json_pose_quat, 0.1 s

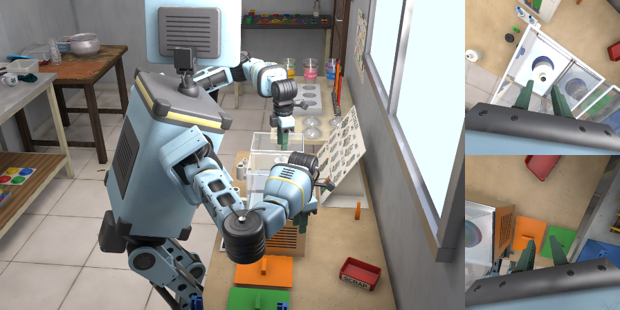R 300 -404 241, 0 0 -100, 0 -100 0, 29. L 412 -56 320, -1 0 -100, -14 -99 0, 36. Base. Camera -242 -1356 1109, 29 82 -50, 94 -35 -3
{"right": {"position": [0.300, -0.404, 0.241], "rotation": [0.000, 1.000, -0.002, -0.001], "gripper": 0.029}, "left": {"position": [0.412, -0.056, 0.320], "rotation": [0.001, -0.997, 0.072, 0.003], "gripper": 0.036}, "base": [0.000, 0.000, 0.000]}

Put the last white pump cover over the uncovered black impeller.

{"left": {"position": [0.412, -0.030, 0.354], "rotation": [0.000, -0.996, 0.085, 0.003], "gripper": 0.038}}
